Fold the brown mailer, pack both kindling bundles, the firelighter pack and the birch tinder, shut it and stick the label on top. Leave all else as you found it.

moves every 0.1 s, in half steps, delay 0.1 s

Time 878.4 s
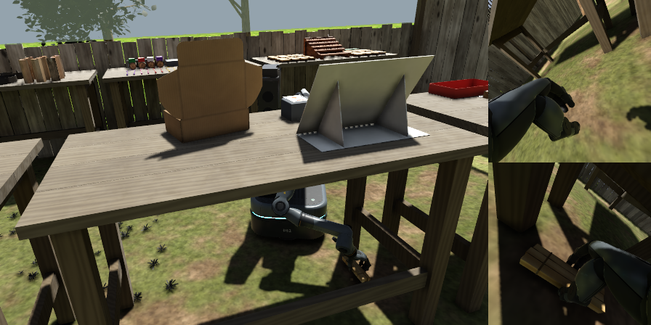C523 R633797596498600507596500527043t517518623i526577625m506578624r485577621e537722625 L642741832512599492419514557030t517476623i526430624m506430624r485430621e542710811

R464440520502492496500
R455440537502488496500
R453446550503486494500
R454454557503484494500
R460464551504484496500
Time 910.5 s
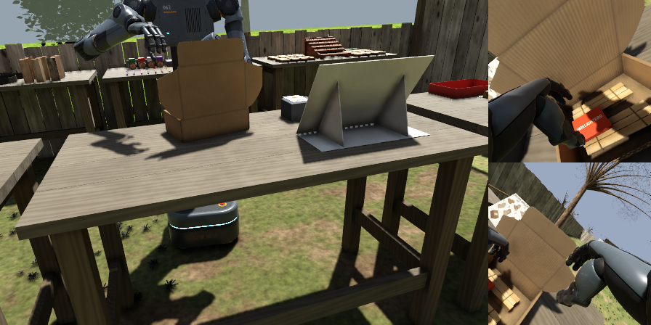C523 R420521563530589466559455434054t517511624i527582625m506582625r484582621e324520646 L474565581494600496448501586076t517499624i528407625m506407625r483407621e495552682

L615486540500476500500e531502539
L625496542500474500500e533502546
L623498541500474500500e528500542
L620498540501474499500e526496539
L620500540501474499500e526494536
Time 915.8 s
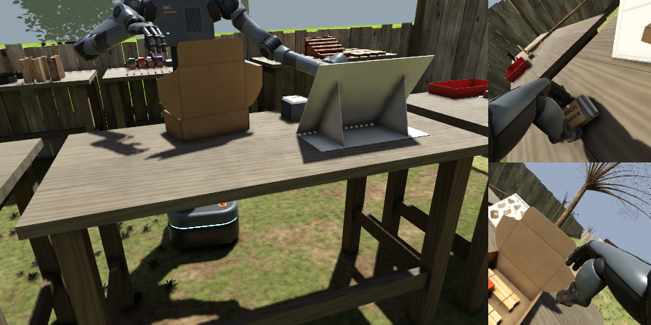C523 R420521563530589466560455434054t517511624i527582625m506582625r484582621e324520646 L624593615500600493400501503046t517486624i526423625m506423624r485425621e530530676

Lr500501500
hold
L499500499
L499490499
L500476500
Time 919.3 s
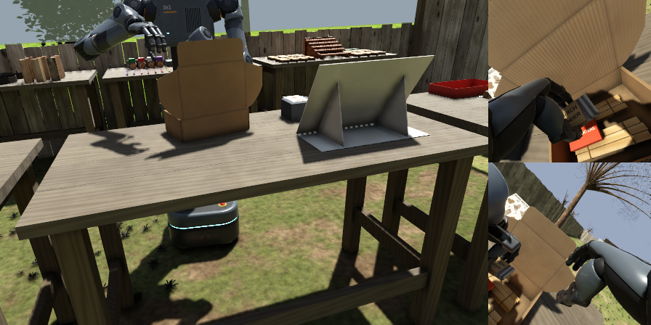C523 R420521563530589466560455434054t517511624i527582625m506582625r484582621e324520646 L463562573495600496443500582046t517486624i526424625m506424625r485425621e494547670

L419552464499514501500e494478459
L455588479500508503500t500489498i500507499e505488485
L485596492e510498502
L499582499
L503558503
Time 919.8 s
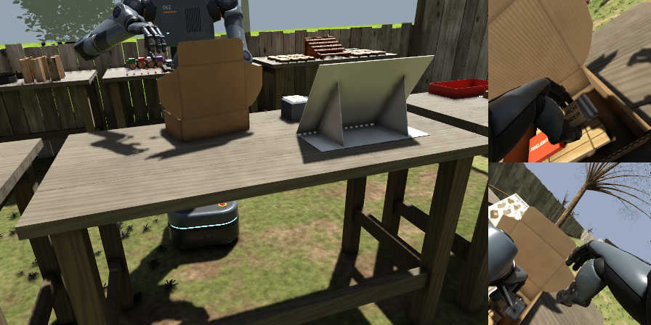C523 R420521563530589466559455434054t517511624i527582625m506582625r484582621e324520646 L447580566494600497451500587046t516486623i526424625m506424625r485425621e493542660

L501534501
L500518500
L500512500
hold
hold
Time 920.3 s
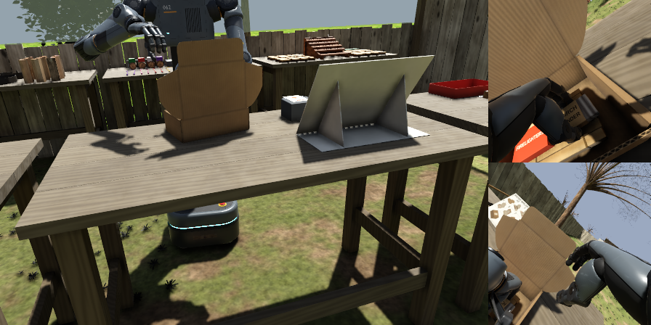C523 R420521563530589466560455434054t517511624i527582625m506582625r484582621e324520646 L447587566494600497451500587046t516486623i526424625m506424625r485425621e493543662

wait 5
L501498501
hold
hold
hold
R513494496t500506500i499494500m500494500r501494500 Lt501494500i500503500m500502499
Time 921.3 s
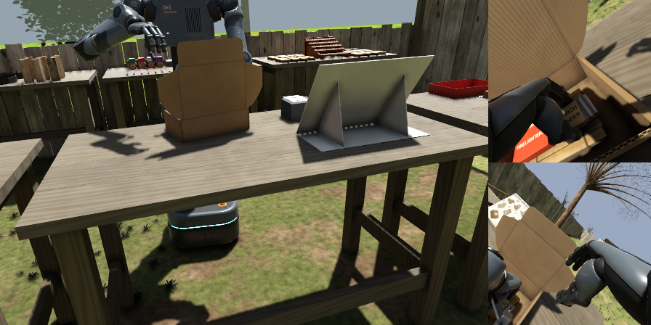C523 R420521563530589466560455434054t517511624i527582625m506582625r484582621e324520646 L447587566493600497451500587046t516486623i526424625m506424625r485425621e493543662

R524488491500502500500t500511500i499489500m500489500r501489500 Lt499500500i500501500m500501500r500501500
R530486488500504500500t500504500i500498500m500499500r501494500 L500500500t500501500i500499500m500499500r500499500
R531488490501504501500t501511498i500495499m500497499r500495500 L500498500t500501500i500498500m500498500r500498500
R534486490501506501500t500502500i500496500m500496500r500497500 L500484500t500501500i500497500m500497500r500497500
R540480487500506500500t500503500i500496500m500495500 L500466500t500502500i500497500m500497500r500496500
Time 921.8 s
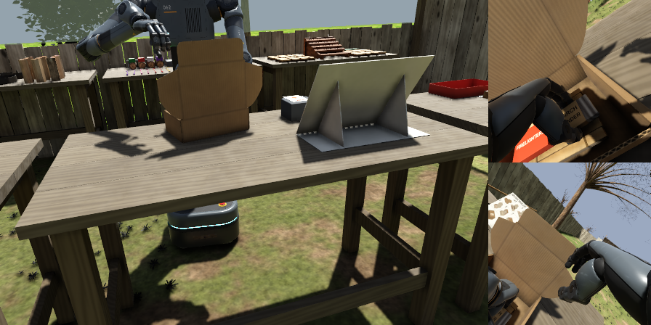C523 R426519561529590466558456432039t517520623i526575624m506576625r485573621e329521641 L447587566494600497451500587049t516489623i526423625m506423625r485424621e493543662

R544480486500506500500i500500501m500499500 L501448501t500505500i501493500m500493500r499492500
R544480486501506501500t501511498i500495499m500498499 L501432501t501502500
R544480486501506501500t500501500i500498500m500498500 L504416504500506497500i500496500e515488483
R544480483500506500500t500503500i500497500m500498500 L511410512499516496500t501495500i500503500m500504500r500504500e527486488
R546480484500506500500t499496501i500501500 L527440526499536493500t500493500i499509500e555492514
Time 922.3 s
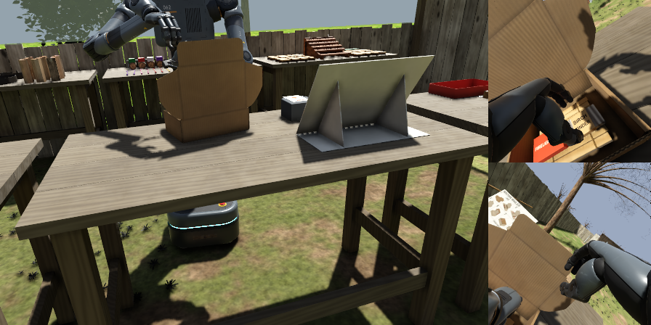C523 R438513556526590466554457428025t517528622i525569624m506570624r485571621e341520632 L448571567494600496452500588059t516492623i527415625m506416625r484416621e494542660

R547478486500506500500i500501500 L544474541498556489500i500505500m500505500r500505500e585496541
R547480486501506501500 L554496548496566487500t500495500i500505499m500506499r500505500
R547480486501506501500 L554504548498568489500t500496500r500505500
R544480486500506500500t500499500 L551508545498568489500t501500500i500501500m500501500
R540480484500506500500 L550510547496568487500t500496500i500503500m500501500
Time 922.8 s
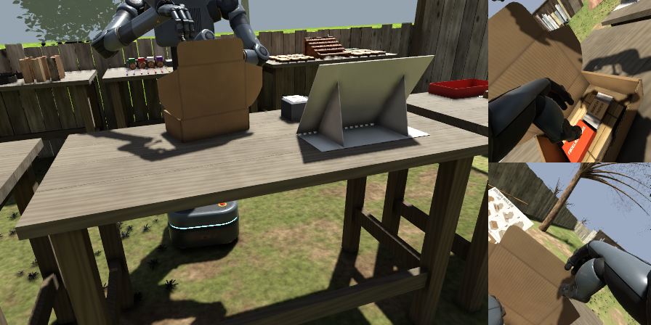C523 R450508552523591465551458425029t517524623i526570624m506570624r485571621e354516624 L459564577502600495501505600043t517484623i526424624m506424624r485423621e516539670

R539482486500506500500 L550508547496566487500t500499500i500501500
R540482487500506500500 L551508548498566489500t500497500i500501500
R534484490 L554508548498568489500t500499500
R527486491501504501500 L554510548499568487500t499500500
R524490491 L550510544498564489500t500501500e560404526
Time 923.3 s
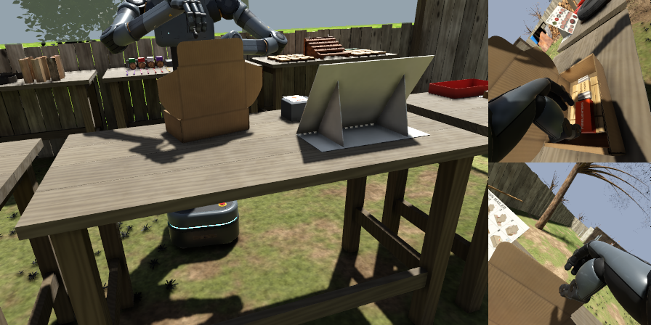C523 R461503548521591465547459422030t516524623i526570624m506570624r485571621e366511619 L473566590509599487561505579039t517481623i526425624m506425624r485425621e539524685

R522490491500504500500 L544508538498556489500e545414518
R513492493 L529504522499534493500
L510502507
hold
hold
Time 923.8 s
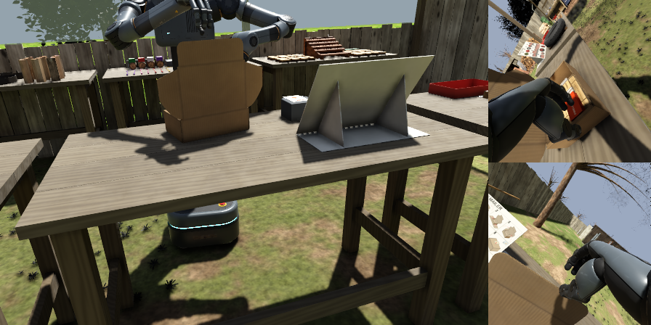C523 R465501546520591465545459420030t516524623i526570624m506570624r485571621e371508617 L483567597510598481587500549040t517482623i526425624m506425624r485425621e548508690

hold
hold
R501522501499500499500t500501500i500499500m500499500r500496500 L501516499t500495500i500504500m500504500r500505500
R499546501t501506499i500498500 L500534497
R497558500496500498500t500502500m500498500r500499500 L500542497i500504500m500504500r500505500
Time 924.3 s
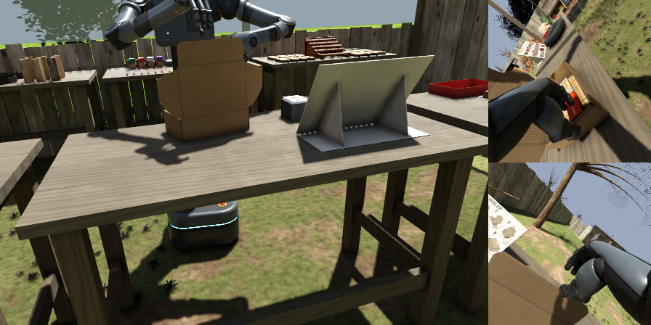C523 R465503546520591464545459421030t516524623i526570624m506570624r485570621e371509618 L483568597510598482587500550039t517481623i526426624m506426624r485426621e548508689

R497554500t500503500m500499500r500499500 L500538497t500499500i500501500m500500501
R497548503t501509498i500495499m500497499r500499500 L501534499t500493499i500504500m500502500
R499540501499500499500t500503500i500496500m500496500r500496500 L500530500t500496500m500504500r500503500
R499524501t500502500i500496500m500496500r500495500e491508505 L500518500t500496500i500504500m500505500r500505500
Ri500497501m500496501r500495500 L500504500500502500500t500498500i500504500m500505500r500505500
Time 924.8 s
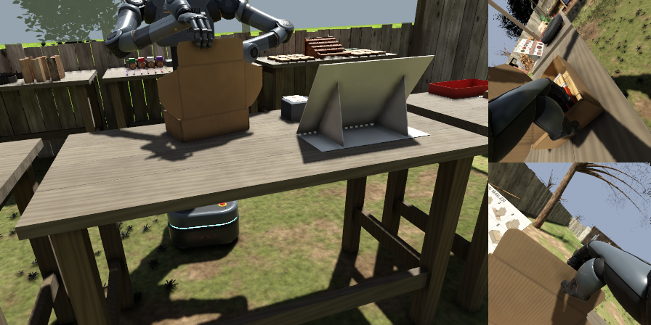C523 R465516546521590462544457422017t517532622i525565624m506566624r486566621e368517622 L483578596510598482587500550026t517474623i525432624m506431625r485431621e546513689

Rt500501501i500496501m500496501r500495500 Lt500497500i500504500m500505500r500506500
Rt500502501i500495500m500495500r500495500 L500500500t500497500i500504500m500505500r500506500
Rt500503501i499494500m500494500r500495500 Lt500497500i500504500m500505500r501506500
Rt500505500i499493500m500494500r500495500 Lt500497500i500504500m500505500r501506500
Rt500506500i499494500m500495500r500495500 Lt500497500i500505500m500505500r501506500
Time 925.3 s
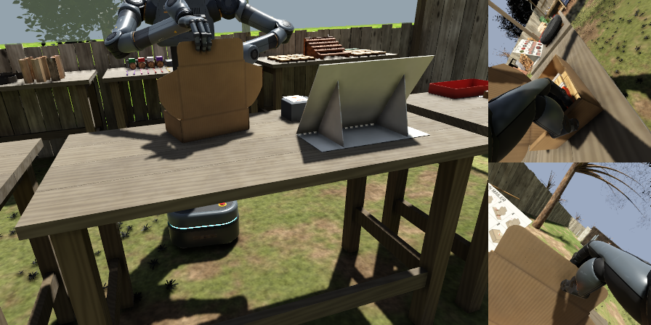C523 R465517546521590462544456422010t517532624i525559625m506559625r486558621e367517622 L483579596510598482587500549015t517470623i525438625m506438625r486440621e546514689

Rt500506499i499494499m500494499r500495500 Lt500497500i500505500m500505500r500500499
Rt500506498i500495498m500498499r501494500 Lt500496500i500505500m500500499
Rt501514495i499492497m500498498r500498499 Li500501500m500499499r500499499
Rt502522491i499490495m500497497r500496498 Lt500499500i500502499m500502499
Rm500496498r500495498 Lt500493498i499507498m500506499r500501500
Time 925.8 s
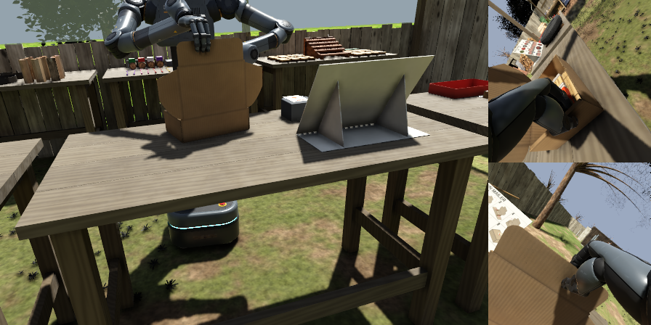C523 R465517546521590462544457422000t517536624i524552624m506553624r487553622e367517622 L482579596510598482587500549008t517466624i524442625m506441624r486442621e546514689

Rt503521492i499490496r500496498 Lt501485495i499511496m500508498r500502499
R500498500496500498500m500495498 Lt502481493i499513495m500508497r500503499
R497500506486500491500r500495498
R493500510474500484500m500496498r500496498 Lt503481493i499512495
R490502515464500479500 Lm500507497
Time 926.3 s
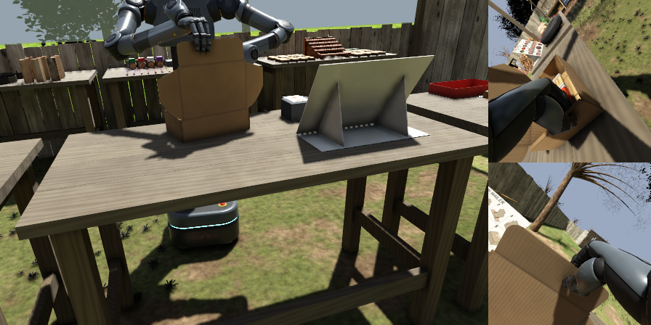C523 R465518547525586456543450425000t517537623i524552624m506553624r487553621e366519623 L483579596510598482587500549004t517465623i524444625m506443625r487443620e546514689

R487504518460502478500
R487508521461502476500
R485510522461500476500
R484514524462500478500e502570578
R484518524464500479500e514566583
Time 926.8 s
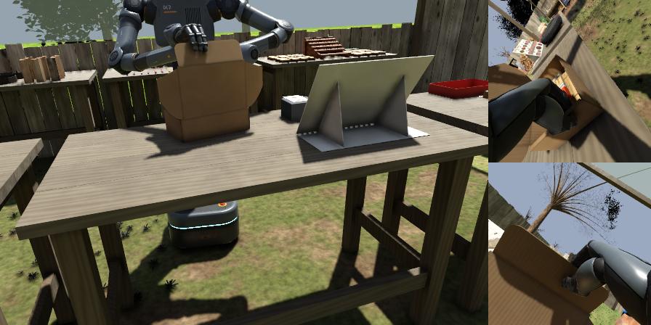C523 R462519552539561431530421447000t517536623i524552624m506553624r487553621e361536638 L483579596510598482587500549004t517464623i524444625m506443625r487443620e546514689

R485522519467502482500e513550573
R487530515471502484500e495524541
R491538511474500484500
R491546508474500484500
R494548503472500485500
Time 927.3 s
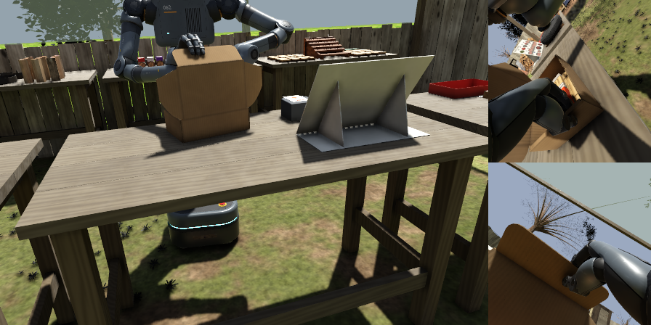C523 R459523557546532417516405472000t517539623i524553625m506554624r487555621e360545651 L483579596510598482587500549004t517464623i524444625m506443625r487443621e546514689

R497548500472498485500t502517493i499488495
R499544496475498485500
R502540493479498487500
R503532492485500490500
R503528492487500493500
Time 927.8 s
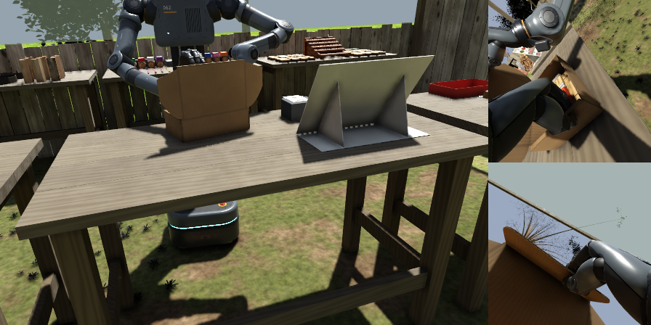C523 R459532557549505413503400496000t517539623i524553625m506554624r487553621e358540643 L482579596510598482587500549004t517464623i524444625m506443625r487443621e546514689

hold
R502514496500500500500
hold
hold
R503516494499500499500 L503500500
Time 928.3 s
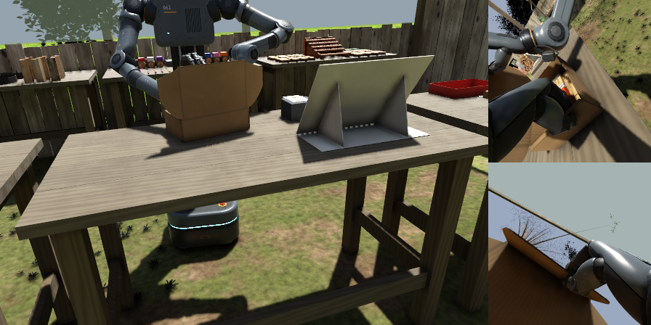C523 R459533557549498413500400502000t517539623i524553625m506554624r487553621e362539641 L482579596510598482587500549004t517464623i524444625m506443625r487443621e546514689

R504520493496500496500t502514495i499491496m500496499r500497499 Lt503485495i499509497m500506498
R503512494503502500500t501505499i500497499m500498500r500499500 Lt501495499i500503499m500502499r500501500
R498502504511502506500t500499500i500501500m500500499r500501500 L504494499t500501500i500499500m500499500r500499500
R485500525513500507500t500499500m500501499 L506464500500498500500t500501500m500499500r500499500
R470500542513498505500t500500499i500498499m500499499r500499499 L509428497500492503500t500499500i500501500m500501500
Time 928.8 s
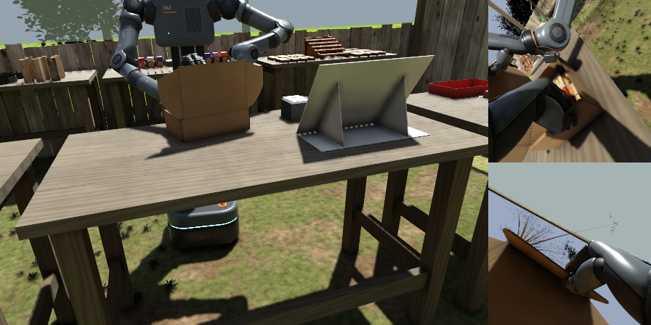C523 R459534557549500413500400500002t517537623i524556625m506556624r487555621e362539641 L483578597510598482587500549008t517466623i525442625m506442625r486442621e546513689

R451498538518498502500i500499500m500499500r500499499e435516548 L530404494501472513500t500500499i500501499m500501499
R433498522527498499500t500496500i500502500m500502500r500503499 L554394490504450521500t500504500i500496500m500495500r500496500
R418496489537496495500t500489500i501510499m500508499r499511500 L571392488503436527500t500510500i501489500m500489499r499491500
R415494456546494490500t500483500i502518498m500515500r498517500 L574396485503432527500t500515500i501485500m500489499r499489500
R416492431553494489500t500485500i501515499m500520499r499515499 L571402482505430528500i501487500m500488500r499491500
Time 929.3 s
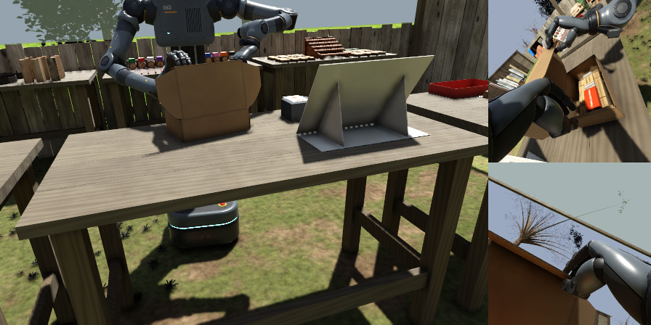C523 R443534562552520417500403476015t517530623i525562625m506562624r486563621e345541652 L496551595500599486560511579020t517472623i525436625m506435624r486436621e552500697

R423490418557494490500i501510500m500516499r499511498 L567410481503430530500t500507500r499491500
R443490430548494493500m500511499r499507500e497502508 L547436483501444524500
R461488449538494497500m500500501r500502501e501500499 L533460485501456518500m500498500
R473486460533494500500m500495501r500499501e481470471 L525472485502462517500
R479486457534494501500m500494501 L522476485501462518500
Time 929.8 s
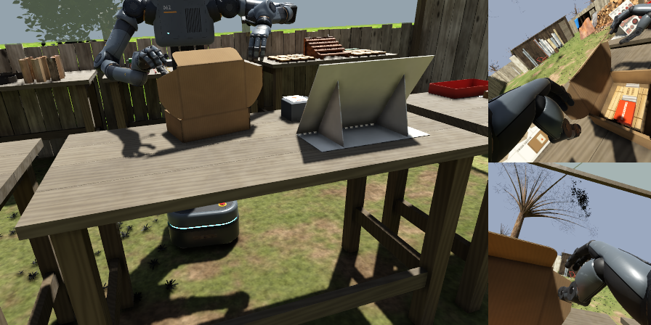C523 R427532545559550437497423436043t517518623i526575624m506580624r485577621e338539654 L508532590485598484509517598039t517481623i526425625m506425625r485425621e553493705

R484488454542496504500 L516478482501458518500
R484488454548496507500r500499500 L513482479501454521500
R487486457548494510500 L512484478501454521500
R495484463544494511500 L511490479501456521500
R502482468542494513500 L508494479501458521500
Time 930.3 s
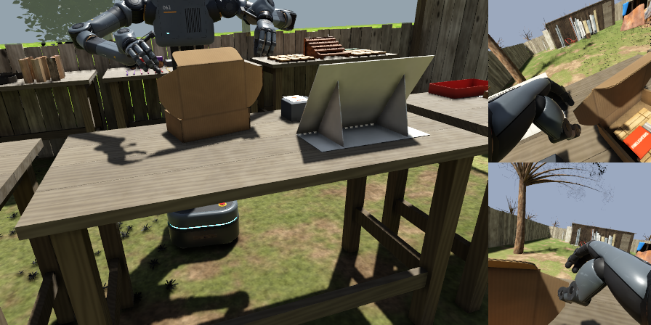C523 R424529535559573465506453412041t517518623i526575624m506575625r485575621e327507634 L512527584474594477466514593040t517481623i526425625m506425625r485425621e551501703

R504482472541494511500 L506496480499458520500
R504484475535494508500 L505494482499464517500
R505488479529494508500e550386472 L503496486500472514500
R502488479525496509500e557404476 L502496487500474511500
R501486480525498509500e557428482 L503496489501474513500
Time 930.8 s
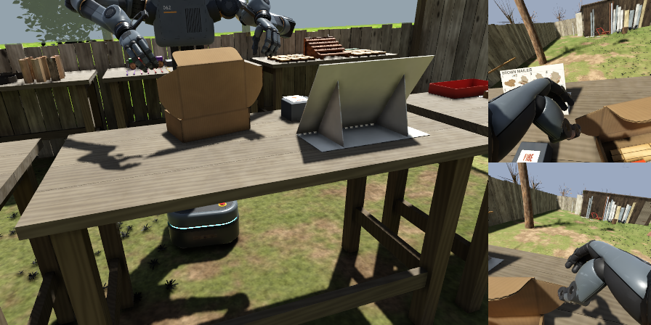C523 R424526528553584494514484402041t517518623i526575624m506575625r485575621e335473622 L513526579468589467435505576040t517481623i526425625m506425625r485425621e549509696

R506488483525498509500e551466482 L503496489501476513500
R509492492518496505500e533496485 L503498492500482508500
R504498499 L499498496
R499502501501500501500
hold
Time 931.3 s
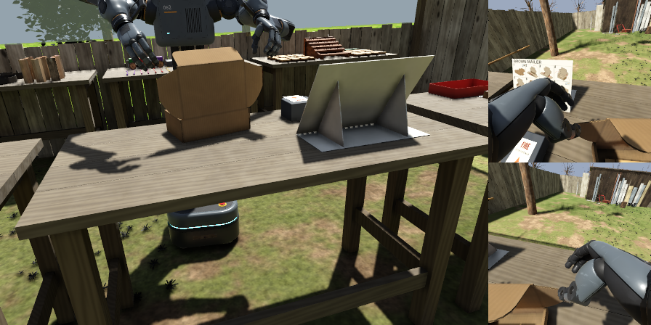C523 R425524526550586508517500401041t517518623i526575624m506575625r485575621e345464618 L514525577467586462424500565040t517481623i526425625m506425625r485425621e547512691

R500498503
hold
hold
L501502499
hold
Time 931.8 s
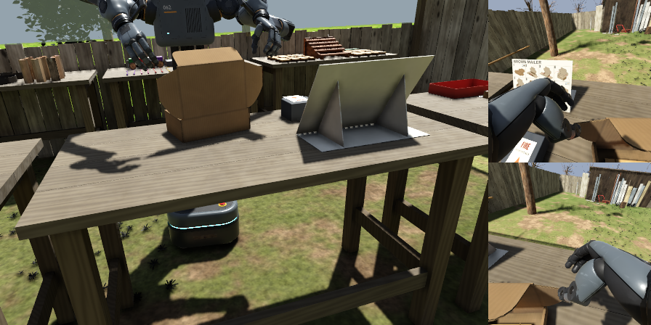C523 R425523526549587508516500401041t517518623i526575624m506575625r485575621e345464618 L514525577467586462424500565040t517481623i526425625m506425625r485425621e547512691

hold
R513522507500502500500m500499500r500499500 L489520494500498500500t500499500i500501500m500501500r500501500
R524544513500506500500t500504500i500496500m500495500r500495500 L481542485500496500500t500495500i500505500m500505500r500505500
R526554516500508500500 L477552481500494500500
R525550515500508500500i500496500m500495500r500495500 L475552479500494500500i500505500m500505500r500505500
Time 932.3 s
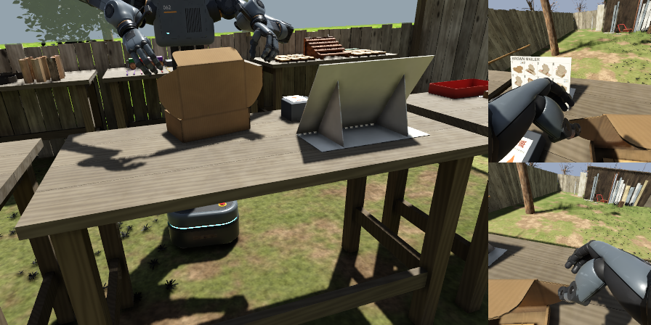C523 R428529528549587507513500401037t517520623i526573624m506573625r485572621e346465618 L511531575468587461423500563034t517479623i526428625m506428625r485428621e546514689

R524548516500508500500t500503500i500496500m500497500r500497500 L476546484500494500500t500501500i500501500m500501500
R519538515500506500500m500498500 L481536488t500496499i500503499m500501499
R511522509t500503500e507510496 L489522494500498500500t500500501i500501500m500501500
Rt500501500 Lt500499500i500502500m500501500
Rt500506499i500497499m500497499 Lt501493499i500505500m500503500
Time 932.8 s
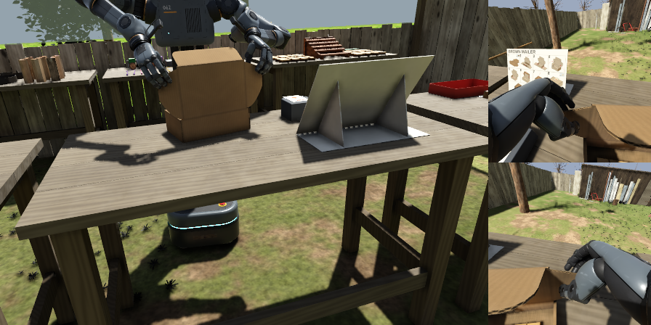C523 R433539531550587504509500400028t517524623i525568624m506569625r485569621e348469616 L507540571470587460420500560028t517476623i525432624m506431624r485431621e541520685

Rt501510498i500494499m500496499r501494500 Lt501489498i499507499m500504499r501507500
Rt500500501i500499500m500498500r500498500 Lt501485497i499509498m500506499
Rt499500501i500498501m500497501r500495500 Lt501487497i499508498m500506499r501507500
Rt499500501i500498501m500497501r500495500 Lt501489497i499507498m500505499r500503499
Rt500503500m500495500r500500501 Lt501491497i500505499m500504499r500504499
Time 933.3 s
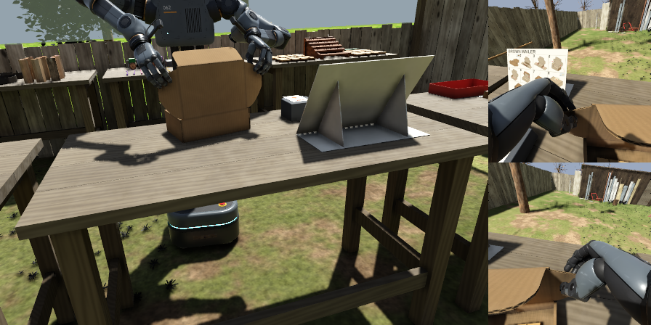C523 R433539531550587504509500400021t517528623i525565625m506565625r486565621e349469616 L507540571470587460420500561006t518463621i524443623m506438623r486436621e541520685

Rt500504500i500495500m500495500r500502500 Lt501491497i500504499m500504499
Rt500504500i500495500m500495500 Lt501491497r500503499
Ri500495500m500495500 Li500503499m500503500r500503499
Rt500504500i499495500m500495500 Lt501491497
Ri499495500m500500499 Lt501490497m500503500
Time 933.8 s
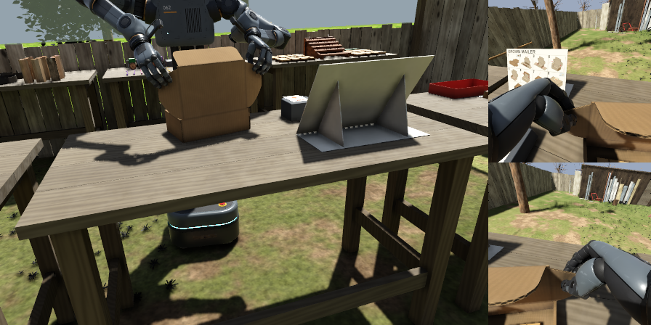C523 R433539531550587504509500400009t517533623i524558625m506558625r486566621e349469616 L507540571470587460421500561001t518461621i524447622m506441623r486436621e541520685

Rt500504500i499494499 Li500503499m500503499
Rt500504500 Lm500504499
Rt500504500i500497500 Lt501489496i500504499
Rt500502499i500499500m500499500r500499500
Rt501509497i500495498m500496499r500498499
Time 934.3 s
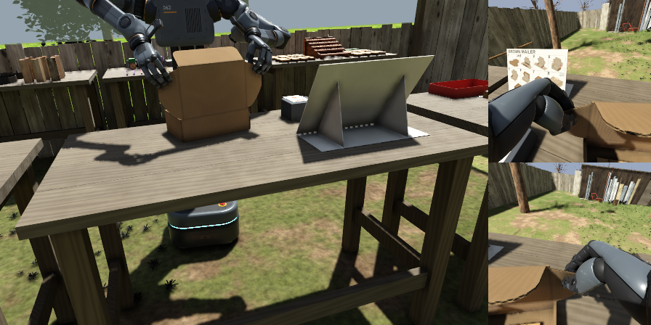C523 R433539531550587504509500400003t517537624i524553625m506559624r486566621e349469616 L507540571470587460421500561000t518461621i524447622m506442624r486436621e541520685

Rt502515494i499491496m500494498r500497499 Li500504499m500505498
Rt502516494i499491496
Ri499491496m500494498
Lt501488496i500505499
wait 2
R496500504500518492500 L500502506493482504500t501487496i500505498m500506499
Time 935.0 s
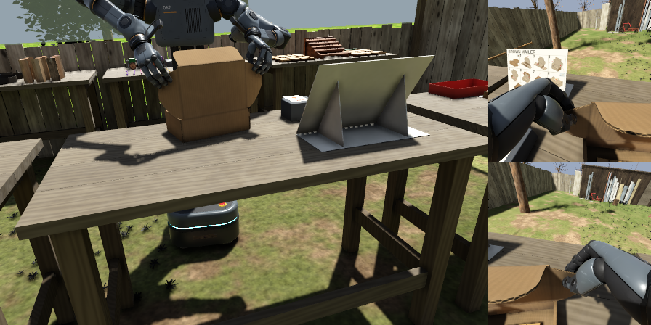C523 R433539531550587504509500400000t516538623i524551624m506557625r486565621e349469616 L507540571470587460420500561000t518461622i524447623m506442624r486436621e541520685

R493502510501538483500 L497502511486462508500m500506498e480528502
R488506522499554476500 L488504519480446511500e466544496
R486506529495564472500 L481506523474438511500t502485494i500505498e454556492
R489506532491556467500 L477508525469444510500e452556496
R495508532487544466500 L474510522464456509500e455548504
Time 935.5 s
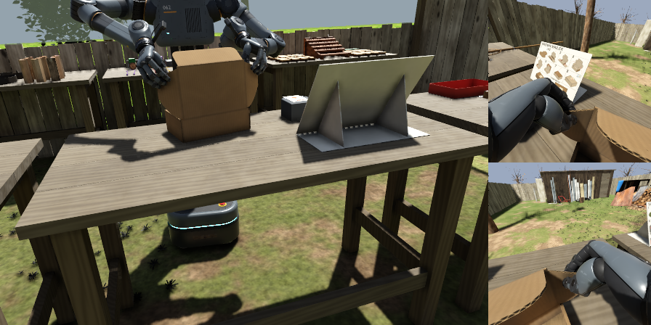C523 R432539535562576479468499405000t515538623i524550624m506557625r486566621e339482619 L504540575484575436403501524000t516462623i524449623m506443624r486435621e535529685

R500510538487530468500t505516494e477580528 L468510519467468506500e462538506
R506508541489520474500e484580529 L464510517474478505500
R513508540492514483500e495570524 L461510512483484502500
R520508539496514490500e508560517 L460510504490486501500e454532486
R524508535499514496500t504513496i499487495r500499500e519556512 L463510499496486501500t503488496i499509497m500506498e438538484
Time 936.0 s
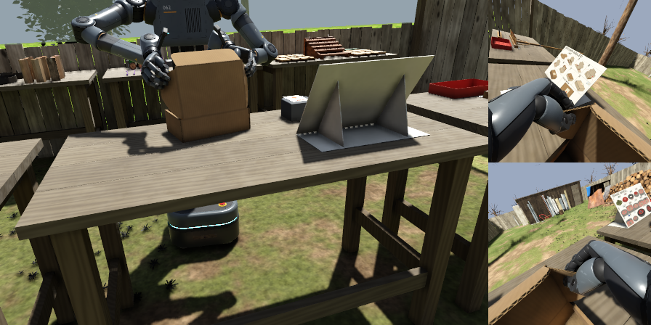C523 R431541543569558456447499415000t517540622i524554625m506556624r486563620e333502626 L496542579500558418400501500000t517459622i524446624m506443624r486438620e525539686

R526510533500516497500e527556511 L465512498499484501500e431538482
R524514532501516499500t502513495i499487495m500498499e529550508 L468516498501482501500e434530480
R522518532500516500500e529546508 L467520500503484500500t502487495m500502499r500501500e438526484
R510530537501508501500e513552523 L468530513501492501500e446528512
R499542542503500500500e496560545 L472542526e448530544
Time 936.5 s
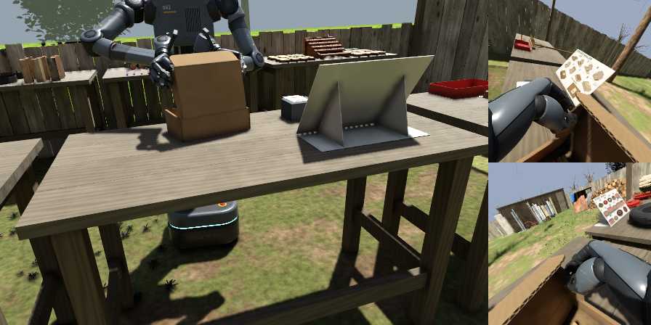C523 R434543551561556444433499426000t519540623i524557626m506554623r486563620e339515629 L488544581513557419401500484000t520461622i524443625m506446623r486439620e509547682

R493552542e491564555 L475550532t499487494m500500501r500501500e449530559
R493556539e494562558 L477554528503502500500e452524559
R496558531e497554555 L481556521e469514549
R498556527t499512495i499483494m500501500r500499500e496536542 L484554515
R498552518e498528535 L490548512t500489496i499513495m500503498r500501500
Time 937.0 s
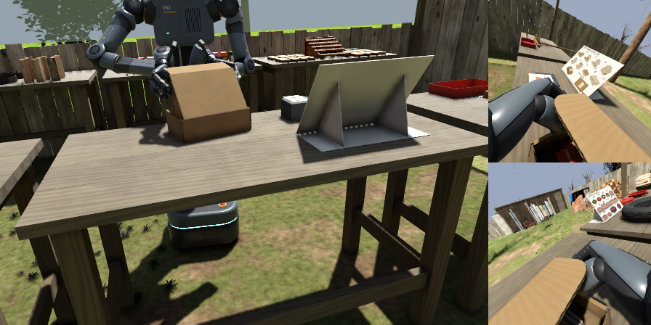C523 R429554561561556444433499426000t519540623i524558626m506554623r486563620e337530643 L483556591514557419401500483000t519460622i524442625m506446624r486440620e497554695

R495542513e502526534 L494538511
R493530504t500511496m500498499r500499500e498516524 L501526510
R493520498 L507516507t500488495i499514494m500501500r500501500
R496512498i499483493 L507508502
Rt501514495r500499500
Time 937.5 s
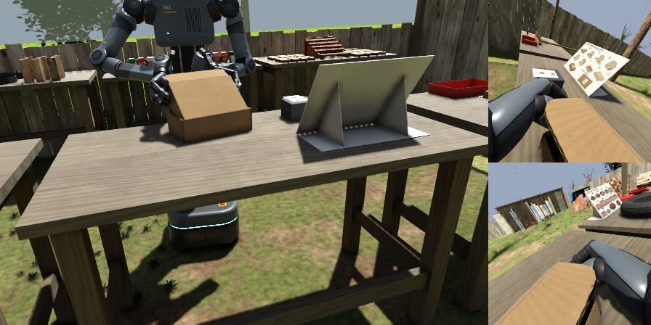C523 R426561563562556445434499425000t517538623i524555626m506553623r486561620e336535650 L484563594513557419401500484000t518461622i524444624m506446623r486442620e498554701

hold
hold
L501500499t501493498i500506498m500501500
L501498499500502500500t500500501i500501500m500501500
Lt500501500i500499500m500499500r500499500
L498500504500502500500t500499500i500500499m500499500
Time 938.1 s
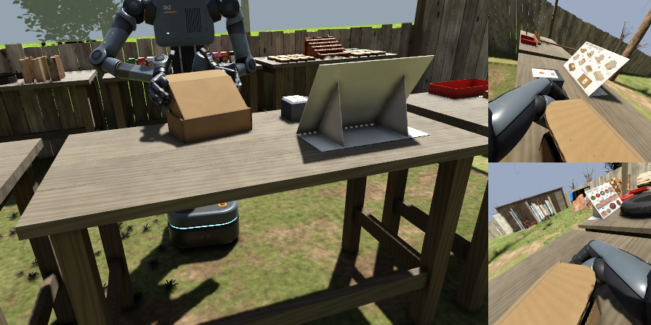C523 R426561562562556445434500425000t517538623i524554625m506553622r486560620e335535651 L484563594513557419401500485001t517463623i524444624m506447623r486442620e499554702

L486498529501506501500t500499499i500499500m500499500
L481498559500514500500i500501500
L515494577500532500500t500504499i501495500m500494500r500495500e581462597
L554488575500550497500t500513500i501488500m500486500r499488500e635416620
L569484550505560490500t500518501i501484501m500481501e650380601
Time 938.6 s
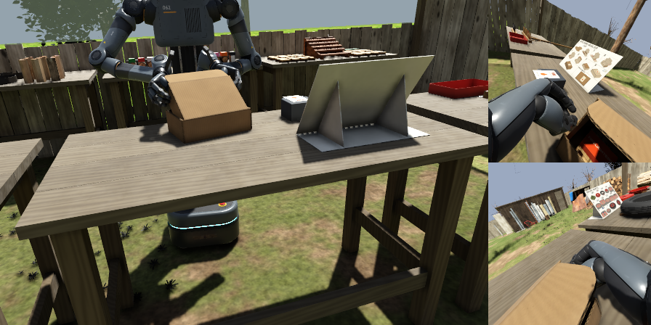C523 R426561562562556445434500425000t517538623i524554625m506553622r486560620e335535651 L484562607498557418400500503006t517465622i525441624m506443623r486438620e507550714

L562482522509562483500t499520501i502481501m500480501r499487501e621376570
L540482490515560472500t499520501i502481500m500485501r499483501e590398528
L522482468517558462500t500520501i502481500m500484501r498478500e577414480
L517482457517556457500t501516500i502483500m500482500r498480500e577412450
L518484455517556454500t500511500i501489500m500485500e570406440
